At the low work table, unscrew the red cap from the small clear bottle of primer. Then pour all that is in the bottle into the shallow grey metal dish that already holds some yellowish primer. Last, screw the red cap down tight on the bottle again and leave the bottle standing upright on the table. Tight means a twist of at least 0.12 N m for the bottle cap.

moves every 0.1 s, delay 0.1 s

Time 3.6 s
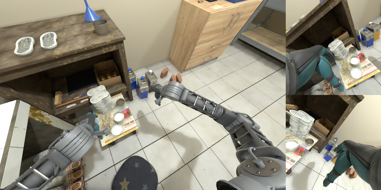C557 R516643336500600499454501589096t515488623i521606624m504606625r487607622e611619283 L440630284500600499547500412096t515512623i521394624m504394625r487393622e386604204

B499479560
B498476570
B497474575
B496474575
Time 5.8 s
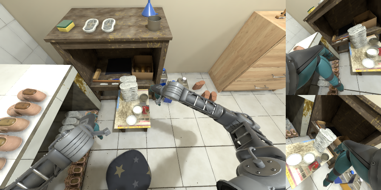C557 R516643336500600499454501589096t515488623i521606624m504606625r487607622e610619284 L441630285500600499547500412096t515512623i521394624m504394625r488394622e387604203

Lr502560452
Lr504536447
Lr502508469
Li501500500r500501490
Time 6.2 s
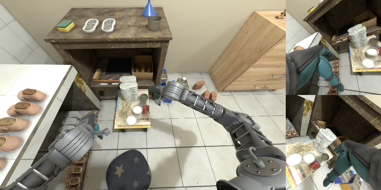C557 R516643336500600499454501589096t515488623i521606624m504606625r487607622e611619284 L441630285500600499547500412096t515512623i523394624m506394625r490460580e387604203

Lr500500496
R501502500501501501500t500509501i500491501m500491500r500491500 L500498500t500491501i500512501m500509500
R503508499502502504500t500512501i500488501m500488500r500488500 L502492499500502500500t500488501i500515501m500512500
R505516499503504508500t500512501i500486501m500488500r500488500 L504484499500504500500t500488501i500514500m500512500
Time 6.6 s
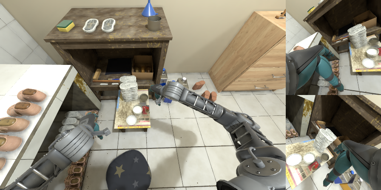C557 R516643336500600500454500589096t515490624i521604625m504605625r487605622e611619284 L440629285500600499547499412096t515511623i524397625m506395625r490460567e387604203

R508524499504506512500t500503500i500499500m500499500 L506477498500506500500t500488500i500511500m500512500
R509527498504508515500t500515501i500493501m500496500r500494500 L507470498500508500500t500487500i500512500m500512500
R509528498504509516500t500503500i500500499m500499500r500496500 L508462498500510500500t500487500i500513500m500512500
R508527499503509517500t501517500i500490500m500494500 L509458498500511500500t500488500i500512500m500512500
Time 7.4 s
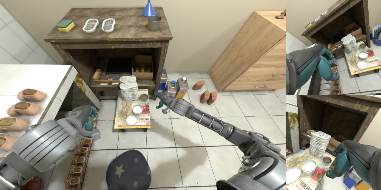C557 R520662336463592510478481596065t515509625i521588625m504591625r488590622e622624260 L446605283500600500525500403040t515481624i524426625m506426625r490460566e386596210

R506521499499510516500 L508512498500509500500t500495499i500503499m500505499r500500499e497503492
R506521499499510517500 L507526498500508500500t500498500i500501500m500501500
R505521499499510517500 L505539498500507500500t500494499i500503499m500503499
R505523500500509516500 L505548499500506500500t500501500i500499500m500499500
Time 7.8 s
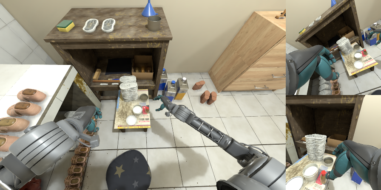C557 R522669336447583514494479598069t515505625i521589625m504589625r488590622e619631245 L449606283500600500513500401036t515479624i524428625m506428625r490460566e385596208

R505525500500509516500 L505552499500506500500i500499500r500500501
R506526500500509517500 L505553499500506500500
R506528499500508518500 L505554500500506500500
R505529499501507518500 L505554499501506500500
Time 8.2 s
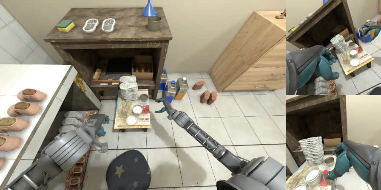C557 R523679337429567523513481597070t515504625i521589625m504589625r488590622e610638232 L452628282500600499503499400036t515478624i524428625m506428625r490460566e386604200

R505531500501506518500 L505553499501506500500
R504533501500505518500 L505552499500506499500e504512485
R504534501499504518500 L505550500500506500500e504510489
R503534502499503518500 L504545500501506500500
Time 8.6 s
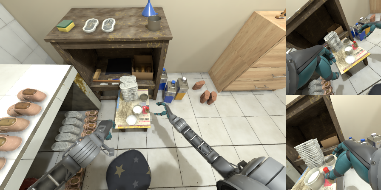C557 R525691337417547529526486596070t515504625i521589625m504589625r488590622e602642227 L454650281500600500494500400036t515479624i524428625m506428625r490460566e388611193

R503535502498502518500e486508519 L504538500501505500500
R503533502497501517500e487508522 L503530499500503500500
R501527501497500514500 L502523500500502500500
R501518502498499510500 L501516500500502500500
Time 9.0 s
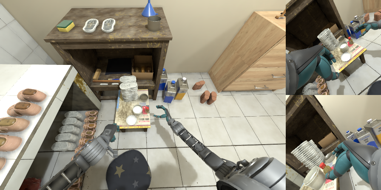C557 R526704337408525531531496595070t515504625i521589625m504589625r488590622e597645234 L456666281500600500487500401036t515479624i524428625m506428625r490460566e390615190

R501509501 L501507501
hold
L500500500
hold
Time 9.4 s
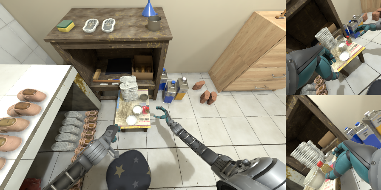C557 R526708338406517530531500595070t515504625i521589625m504589625r488590622e595646239 L456670281500600500486500401036t515479624i524428625m506428625r490460566e391616190

hold
R494503504t500501500i500496500m500496500r500497500 L508501502500502500500
R487506507t500508500i500495500m500495500r500495500 L518502504500504500500
R479509511i500495500m500495500 L528503506500506500500
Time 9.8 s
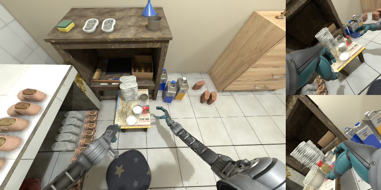C557 R525709338406517530531500595069t515504625i521588625m504589625r488589622e594646239 L457670281500600500485500401036t515479624i524428625m506428625r490460566e391617190

R476510513t500502500i500495500m500495500r500495500 L534503508500507500500
R476509512t500502500r500496500 L538504508500508500500
R478507509i500498500m500499500 L539504508500508500500
R482505507t501514498i500493499m500497499 L539504507500509500500e517508525
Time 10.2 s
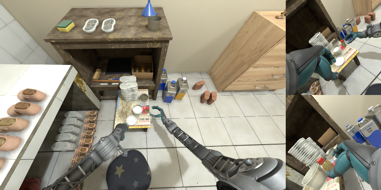C557 R516713342406517530530500595057t515510625i521582625m504582625r488583622e586648245 L470671284500600500476500403036t515479624i524428625m506428625r490460566e397622198

R484504505t501501500i500498500m500498500 L537504507500508499500
R487503505t501513498i500492499m500495499 L531503507500507499500
R489502504t500494500i500504500m500501500 L524502505500505500500
R494501502i500504500m500502500 L513501502
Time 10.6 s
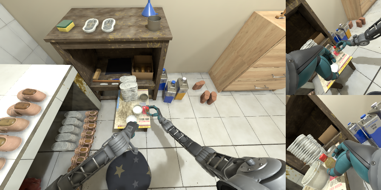C557 R509714345406517530530500595047t515517624i521577625m504579625r488582622e579649249 L485673287500600500465500406036t515479624i524428625m506428625r490460566e404625208

L504501500500501500500
hold
hold
hold
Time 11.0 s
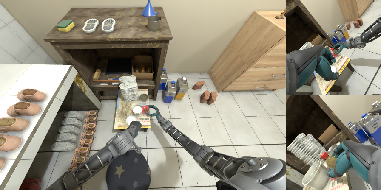C557 R508714345406517530530500595053t515513624i521581625m504581625r488582622e578649250 L488673288500600500462500407036t515479624i524428625m506428625r490460566e406626210

hold
hold
R500500501
L500500500
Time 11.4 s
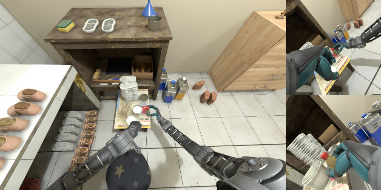C557 R508714345406517530530500595054t515512624i521581625m504581625r488582622e578649250 L488673288500600500462500407036t515479624i524428625m506428625r490460566e406626209

hold
hold
R501500500
Rt500506500i500495500m500495500r500495500
hold
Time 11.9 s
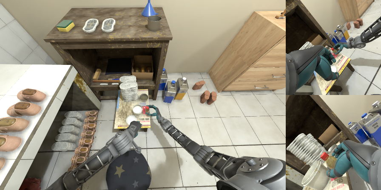C557 R508714346406517530530500595054t515512624i521581625m504581625r488582622e578649250 L488673288500600500462500407036t515479624i524428625m506428625r490460566e406626210

Ri500495500r500495500
Rt500504500i500495500m500495500r500495500
Rt500503500i500496500r500495500
Rt500503500i500496500m500496500r500495500
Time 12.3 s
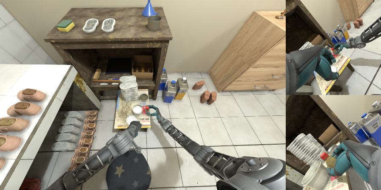C557 R508714345406517530530500595042t515518624i521575625m504576625r488576622e578649250 L488673288500600500462500407036t515479624i524428625m506428625r490460566e406626210

Rt500503500i500496500m500496500r500495500
Rt500504500i500496500m500496500r500495500
Rt500499500i500501500m500495500r500495500
Rt500506499i500498500m500499500r500497500
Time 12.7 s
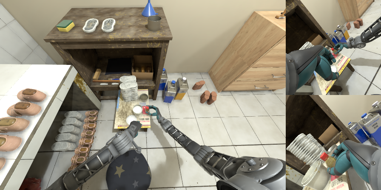C557 R508714345406517530530500595036t515520624i521571625m504571625r488570622e578649250 L488673288500600500462500407036t515479624i524428625m506428625r490460566e406626210

Rt501519496i500491498m500497499r500497499
Rt502532491i499484496m500494498r500496499
R500497500500499500500t502532489i499483495m500492497r500495498 L500500500500511500500
R500493501500496500500t502532489i499481494m500490496 L501500500500531500500
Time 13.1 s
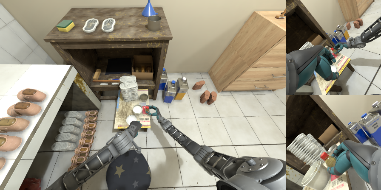C557 R508714345406517530530500595033t516522624i521571625m504570625r487569622e578649250 L488673288500600500462500407036t515479624i524428625m506428625r490460566e406626210

R500489501500492500500i500480494m500489496 L500499501500545500500
R499486501500489500500 L499498502501548500500
R499484499500488500500t501531489m501490497r501496499 L500498503501546499500
R500486493500486500500 L502499501500546499500e502474529
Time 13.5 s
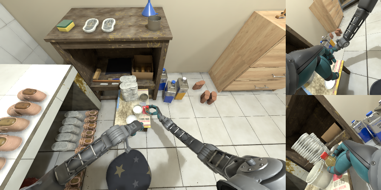C557 R508711345404517521521500598032t517523624i521571625m503570625r487568621e584647253 L488673288499600500421499439036t515479624i524428625m506428625r490460566e400615216

R499489485500485500500 L502500500500546500500
R498491481500483500500 L502499500500548500500
R495492476500481500500 L501500500500552500500
R495492473500480500500t500531489 L501499500500556500500
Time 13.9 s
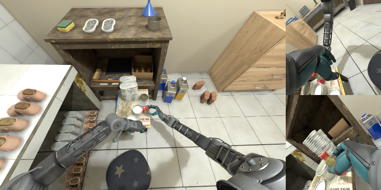C557 R507706339402518501501500600032t517523624i521571625m504570625r488568621e594643259 L488674288499600501400499499036t515479624i524428625m506428625r490460566e404608227

R495493470500479499500 L502500500500559500500e541491538
R495493470501479499500 L502500499500559500500
R494493470501479500500 L502501499500559501500
R492492470500479500500 L501501498500558502500e545486530
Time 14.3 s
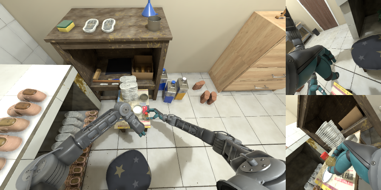C557 R505703326405519474473500596032t516523624i521570625m504570625r488568621e601637266 L488674288501600501430500571036t515479624i524428625m506428625r490460566e419606241

R489493469500478500500 L500500499500559502500
R487493470500478499500 L499500499501559501500
R484492471500479499500 L500500499501559501500e530498509
R482492471500479500500 L499501499501551502500e522503504
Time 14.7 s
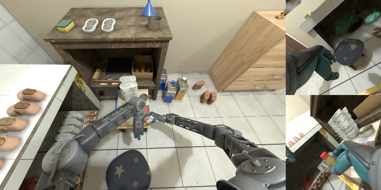C557 R501700313417519447446499584032t516523624i521570625m504570625r488568621e602633273 L488673288501600500505500600036t515479624i524428625m506428625r490460566e435600251

R480493470500479500500 L500501499500531502500
R480494471500479500500
R480493472500479499500
R481493474500480499500t499531489
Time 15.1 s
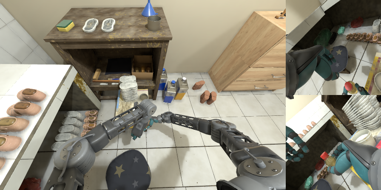C557 R495697300436519425424500565032t516523624i521570625m504570625r488568621e596631280 L488673288500600500550500586036t515479624i524428625m506428625r490460566e441601252

R485494478501484500500
R490496484500489500500
R496498491500494500500
hold
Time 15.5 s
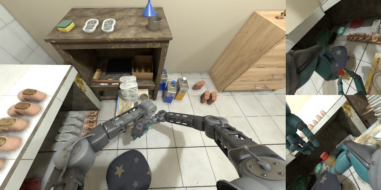C557 R490695291454520414412500547032t515523624i521570625m504570625r488568621e590631285 L488673288500600500550500587036t515479624i524428625m506428625r490460566e441601252

hold
hold
R500500500500500501500 L500506500
R500500500500500502500 L501512500
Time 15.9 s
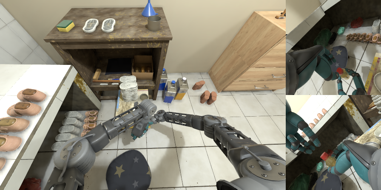C557 R489695290457520412410500544032t515523624i521570625m504570625r488569621e589631285 L488673288500600500550500587036t515479624i524428625m506428625r490460566e441601252

R500500500500500502500 L502519500e508514495
R500500500500500502500 L502522501e509518492
R500500500500500502500 L501520500e508515494
L501514500
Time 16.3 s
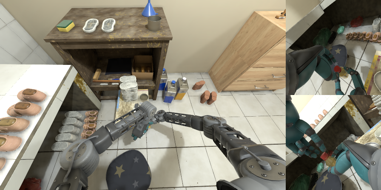C557 R489695290456519412410497544032t515523624i521570625m504570625r488569621e589631285 L488680288500600500550500587036t515479624i524428625m506428625r490460566e444606250

L500507500
R500499501 L499503500
hold
Lt500495500i500505500m500505500
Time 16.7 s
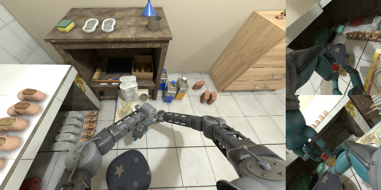C557 R489695290456518412410496544032t515523624i521570625m504570625r488569621e588631285 L489684288500600500550500587036t515479624i524428625m506428625r490460566e445608250

Rt502532489r500496499 Lt500489500i500511500m500511500
Lm500511500
Lt500498500i500501500m500501500r500500499
Lt501489497i499504499m500504498r500500498
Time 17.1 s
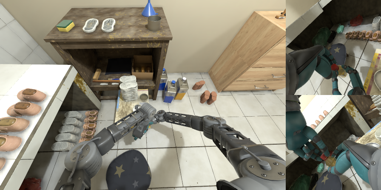C557 R489695290456518412410496544032t515523624i521570625m504570625r487569621e588631285 L488684288500600500550500587020t515471624i524436625m506437625r490460566e445608250

Lt502477492i498509497m500509496r500500497
L500500500500499500500t503470488i498514495m499514494r500500497
L500500500500493500500t503473489r500500497
L500500500500486500500t504472488i498516494m499514494r500500497
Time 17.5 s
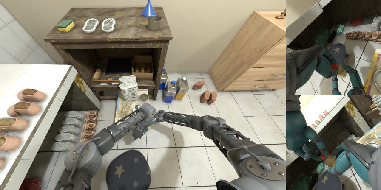C557 R489695290456518412410496544032t515523624i521570625m504570625r487569621e588631285 L488684288500600500550500587015t515467623i523437625m506437624r490460564e445608250

L500500500500480500500i498515495r500500497
L500499501500475500500r500500497
L500499501500472499500r500499497
L500499500500471499500
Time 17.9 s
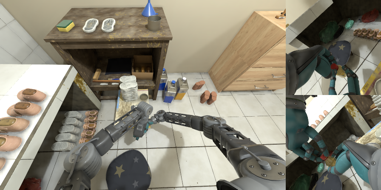C557 R489694290456518412410496544032t515523624i521570625m504570625r487569621e588631285 L488684288499600500526500597014t511467623i524438625m505438624r490460560e444610248

L500499500500470500500
L500499500499470500500t511473489i497511496r500499498e483502494
L500499501500469499500t513475490i497510496e479499495
L500499501500471499500t514476491
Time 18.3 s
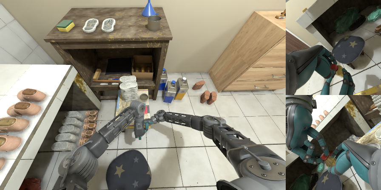C557 R489694290457518412410496544032t514523624i521570625m504570625r487569622e588631285 L488684288499600500485500599013t508466623i524440624m505437625r490459558e438613245

L500499501500480500500t515477491m500513494r500499499
L500499500
Lt512477491
Lt505475490i498515495
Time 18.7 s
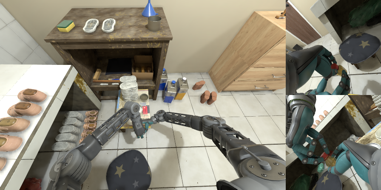C557 R489695290457518412410496544032t515523624i521570625m504570625r487569621e588631285 L489684288499600500458500591015t517468624i524437625m505439624r490457556e433614243

L499500501500498499500t500482494i498512497m501505498
L498500500500488500500t497487496i498510497m501502499
R500500500500501500500 L498499500500475500500t497488496i498510497
R501500499500505500500 L498499500500460500500t498489496i498509497m501502499e468511477
